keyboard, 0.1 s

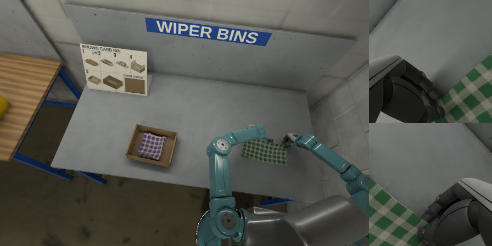R 685 1134 420, -5 98 -22, 20 22 95, 5, tips 15 38 123, 21 57 125, 4 59 125. L 459 1135 470, -5 97 -22, -20 -22 -95, 10, tips 15 -34 124, 22 -59 126, 4 -60 126. Base. Camera 1978, 4 90 44, 100 -5 0

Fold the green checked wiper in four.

R> r1 w1 z13 L> d1 w1 z8 index 0 -1 0 middle 0 -2 0
